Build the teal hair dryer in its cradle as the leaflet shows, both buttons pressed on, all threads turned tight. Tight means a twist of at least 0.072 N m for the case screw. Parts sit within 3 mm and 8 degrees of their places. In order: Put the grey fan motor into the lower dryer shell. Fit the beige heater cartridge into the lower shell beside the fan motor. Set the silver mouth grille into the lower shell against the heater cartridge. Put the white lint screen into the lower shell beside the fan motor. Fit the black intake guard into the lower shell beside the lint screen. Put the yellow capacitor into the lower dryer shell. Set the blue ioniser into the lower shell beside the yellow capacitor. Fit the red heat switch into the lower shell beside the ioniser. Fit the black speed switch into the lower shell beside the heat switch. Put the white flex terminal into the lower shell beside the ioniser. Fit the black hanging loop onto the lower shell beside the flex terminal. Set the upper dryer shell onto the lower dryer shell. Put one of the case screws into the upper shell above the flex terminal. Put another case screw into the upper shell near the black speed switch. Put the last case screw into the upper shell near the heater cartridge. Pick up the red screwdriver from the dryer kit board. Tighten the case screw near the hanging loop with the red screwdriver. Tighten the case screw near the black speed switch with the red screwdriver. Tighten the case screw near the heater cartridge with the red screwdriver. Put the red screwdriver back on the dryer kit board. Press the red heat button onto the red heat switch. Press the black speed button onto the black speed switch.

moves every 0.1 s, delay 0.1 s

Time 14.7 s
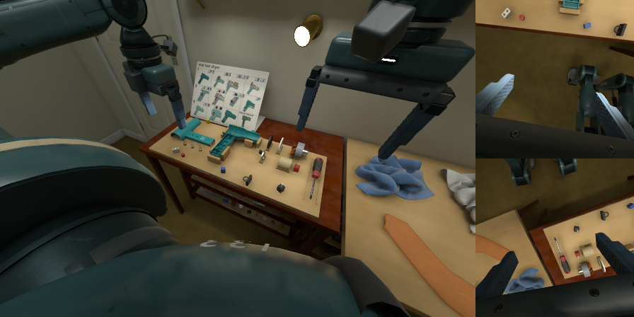C546 R540541298501600499417501556110e595498249 L454558341500600500583500444110e391517303 E534545

hold
R500497500 L500497500
R500490500e500491500 L500490500e500491500
R500482500e500482500 L500483500e500482500
R500478500e500478500 L500478500e500478500
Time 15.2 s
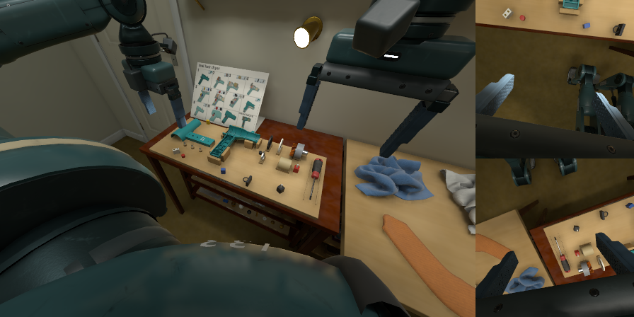C546 R540541298501600499417501556110e595499249 L454557341500600500583500444110e391518303 E534545

R500480500e500479500 L500479500e500479500
R500484500e501482500 L500484500e500482500
R500492500e501490500 L500492500
hold
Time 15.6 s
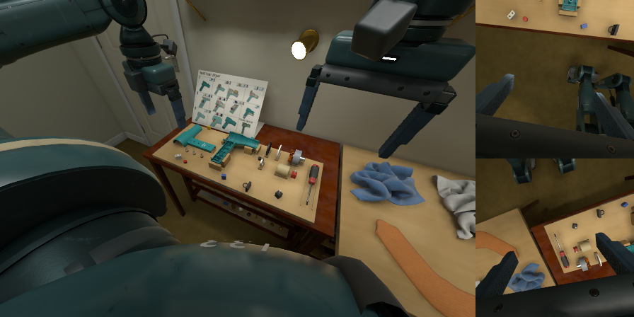C546 R540542299500600500417501556110e595498249 L454558341500600500583500444110e391517303 E534545

hold
hold
hold
hold
B501502500
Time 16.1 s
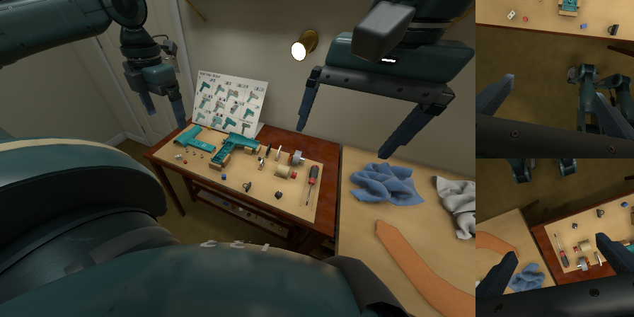C546 R540541299500600499417501556110e595498249 L454558341500600500583500444110e391517303 E534545

B502505501
B504509502
B506513503
B508517504
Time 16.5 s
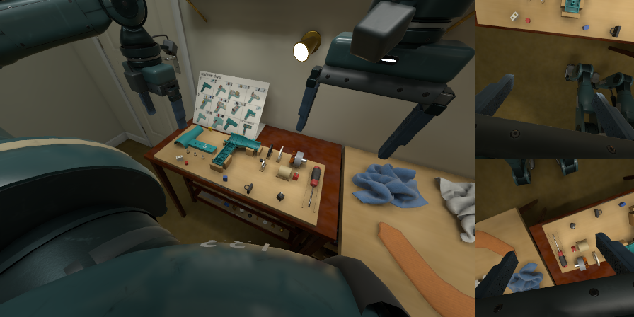C546 R540541299500600500417501556110e595498249 L454558341500600500583500444110e391517303 E534545

B510520505
B511524506
B512527507
B513529507
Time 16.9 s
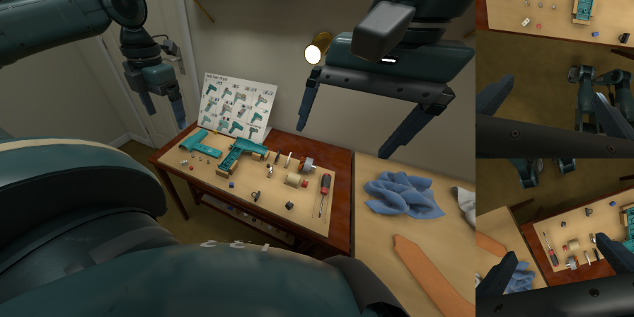C546 R540541299500600500417501556110e596498247 L454558341500600500583500444110e392517302 E534545

B515531507
R500500500 B516534508
B516536509
B517537509
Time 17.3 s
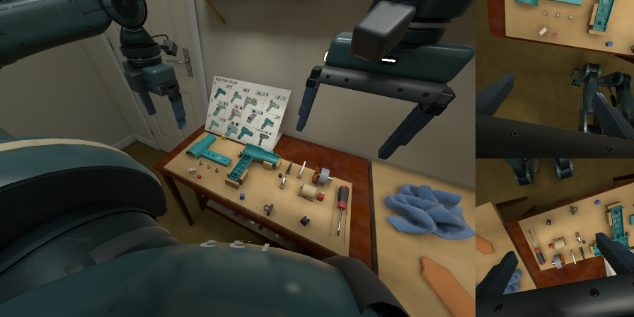C546 R540541298500600499417501556110e595498249 L454558341500600500583500444110e391517303 E534545

B517537509
B518538509
B517538509
B517537509
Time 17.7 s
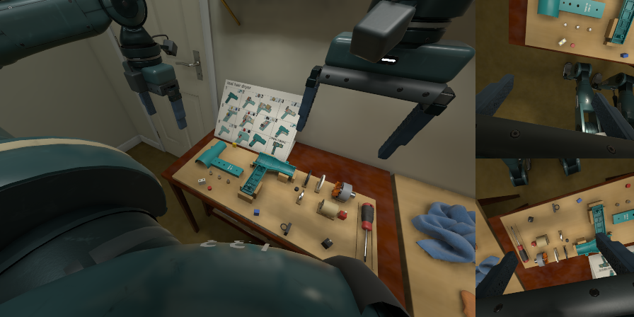C546 R540541298500600499417501556110e596498247 L454558341500600500583500444110e392517301 E534545

B517536508
B516535508
B515533508
B514531508
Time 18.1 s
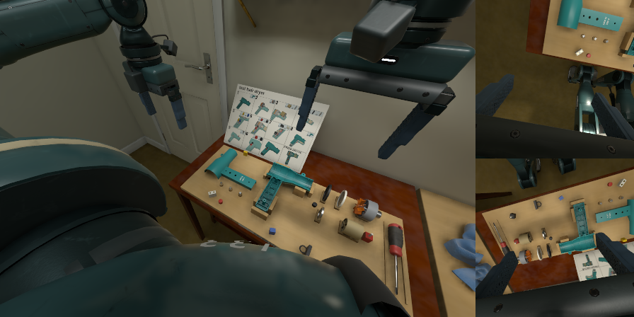C546 R540541298500600499417501556110e596498247 L454558341500600500583500444110e392517302 E534545

B513528507
B512525506
B511522505
B509519504
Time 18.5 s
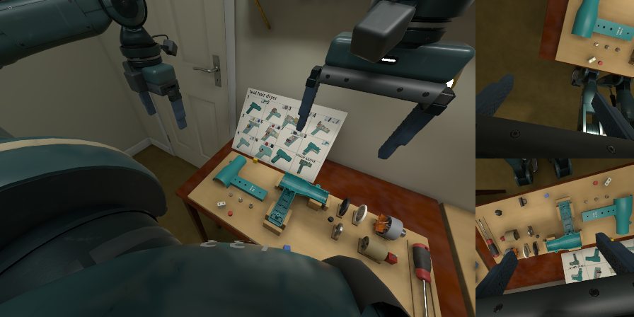C546 R540541298501600499417501556110e595498249 L454558341500600500583500444110e391517303 E534545

B507515503
B505511503
B503507502
hold
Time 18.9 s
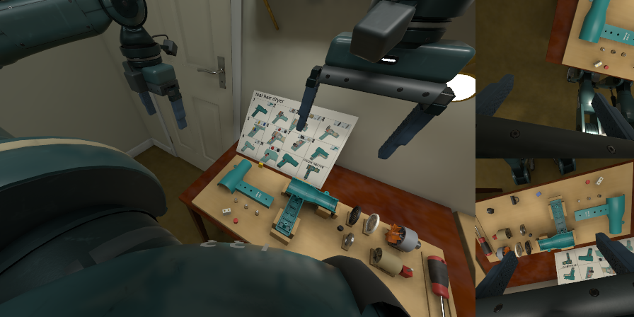C546 R540541298501600499417501556110e595498248 L454558341500600500583500444110e391517303 E534545

hold
hold
hold
hold
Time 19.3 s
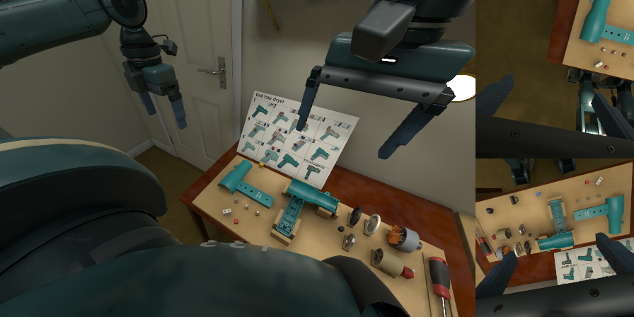C546 R540541298500600499417501556110e595498249 L454558341500600500583500444110e391517303 E534545

E495499
E473494
E442487
E412480
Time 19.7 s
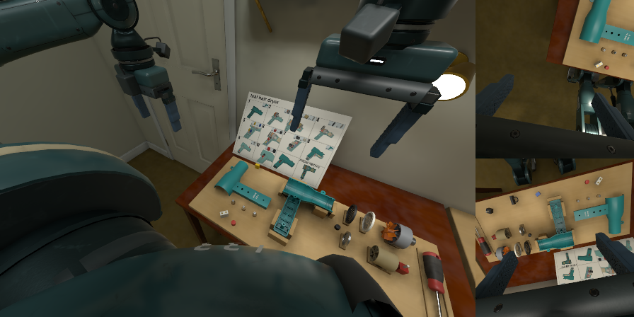C546 R536542301501600499414501551110e594498254 L448558338500600500586500449110e386517296 E530545

E396477
E400478
E424483
hold
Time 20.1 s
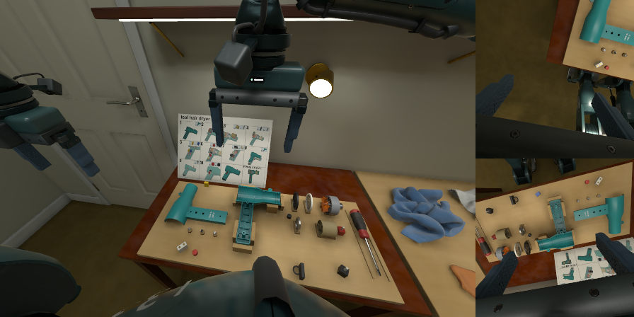C540 R500544308501600500400501508110e573501293 L405560303500600500600500493110e368519238 E504539

hold
hold
hold
hold
hold
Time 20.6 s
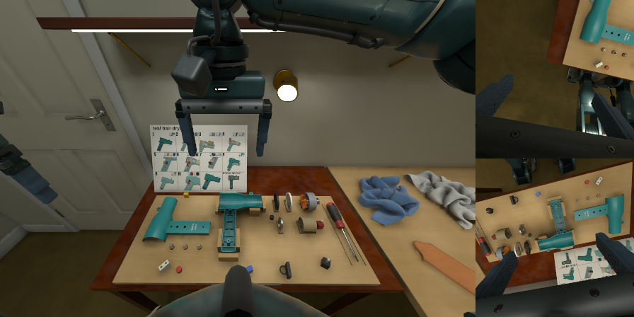C539 R495544308501600500400501501110e568501297 L400561296500600500600500500110e368520229 E500538

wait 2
L500501502501500500500
L499502505503501501500
L497504509505503501500
L497505513507504502500e499503499
L496506516509504503500e500502499
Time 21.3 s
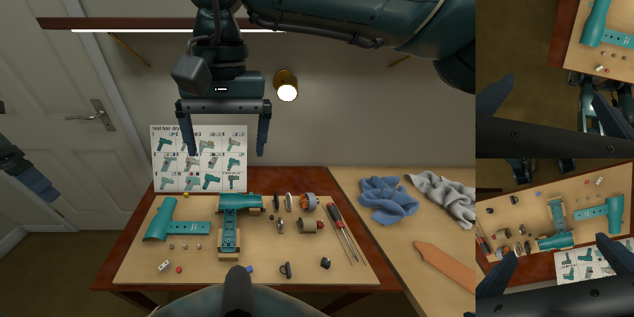C539 R495544308501600500400501501110e568501297 L399561298499600504600501497110e367521229 E500538

L495507520511506504500e499504499
L495507524513508505500
L495505527514509506500
L496504530516511506500
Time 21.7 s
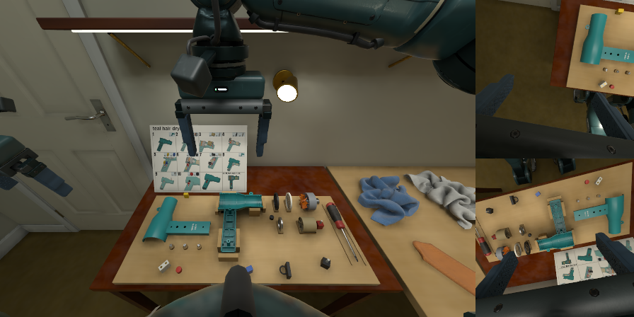C539 R495544308501600500400501501110e568501297 L397565308494597523599509487110e367524230 E500538

L498502533518513508500
L501499535520516510500e498511501
L504495536522518511500e498512500
L509491537523520513500e498511501
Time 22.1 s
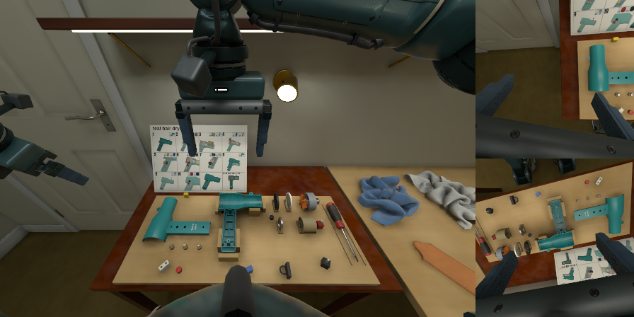C539 R495544308501600500400501501110e568501297 L397565323490586550592527471110e366528230 E500538

L515487536524522515500e498511503
L522483535525525516500e498513504
L528476533527527517500e499509504
L535473529528528519500e498510505
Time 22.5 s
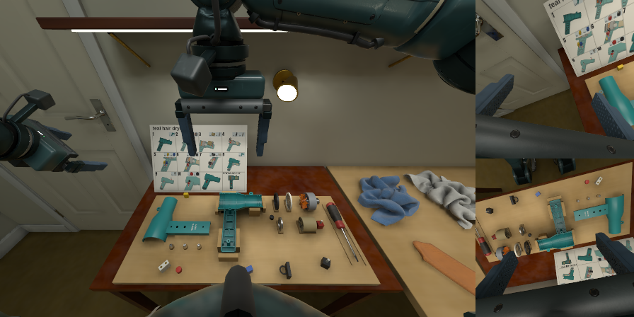C539 R495544308501600500400501501110e568501297 L403560337495564577573555459110e365533231 E500538

L540470524529529521500e498511507
L543469517530530521500e499510507
L547471509531530522500
L550475499531530523500
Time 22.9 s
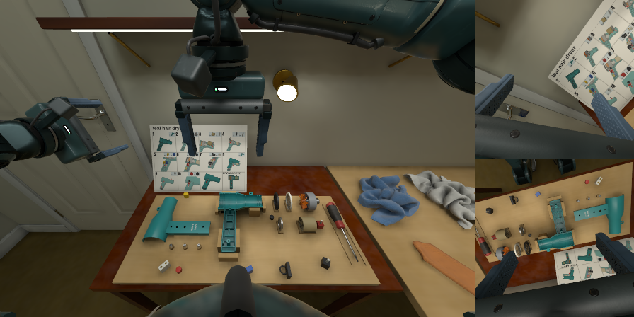C539 R495544308501600500400501501110e568501297 L423546348525523594528591470110e365538236 E500538

L554482490530531525500
L555491480529532526500
L555501471529533526500
L553511463528533527500
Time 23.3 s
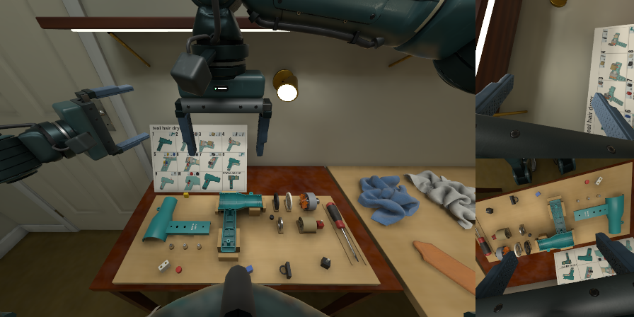C539 R495544308501600500400501501110e568501297 L443540343558501581490599506110e365541239 E500538

Re501500500 L549522457528534528500e501506512
L542533452528535529500
L535540449532537530500
L525545451534536530500
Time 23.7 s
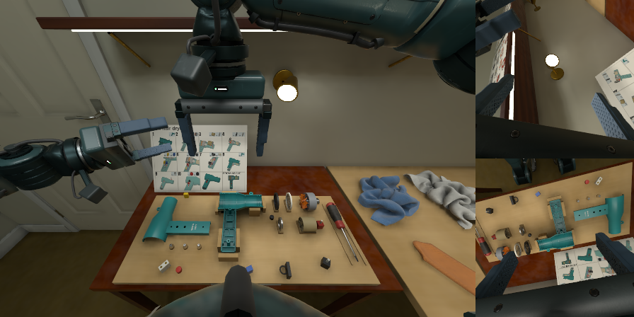C539 R495544308501600500400501501110e568501297 L466551321593508536469570564110e366546246 E500538

L514546458537535530500e503505517
L505546466540536529500e504501520
L498544476541537527500e505499523
L491543484540537525500e506498523
